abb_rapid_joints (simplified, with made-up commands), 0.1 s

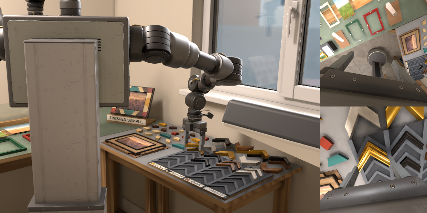R joints 59 57 -82 84 -70 -14 -13, 464 -470 46, 0 0 -100, -81 -59 0, 87. L joints 134 14 -133 76 -74 48 142, 587 236 498, 0 0 -100, 0 -100 0, 110. Torso joints 855. Base. Camera -1146 -184 619, 97 -8 -23, -8 -100 2
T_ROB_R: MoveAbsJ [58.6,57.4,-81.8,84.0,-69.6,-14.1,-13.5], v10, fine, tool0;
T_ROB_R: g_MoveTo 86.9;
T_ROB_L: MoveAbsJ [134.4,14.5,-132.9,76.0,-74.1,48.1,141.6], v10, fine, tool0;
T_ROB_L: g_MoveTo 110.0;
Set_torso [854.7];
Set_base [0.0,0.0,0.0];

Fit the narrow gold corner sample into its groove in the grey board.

T_ROB_R: MoveAbsJ [57.7,57.6,-83.2,88.2,-68.4,-15.4,-10.2], v200, fine, tool0;
T_ROB_R: g_MoveTo 77.2;
T_ROB_L: MoveAbsJ [134.3,14.5,-132.8,76.1,-74.0,48.0,141.8], v10, fine, tool0;
Set_torso [855.7];
Set_base [-0.3,0.0,0.0];
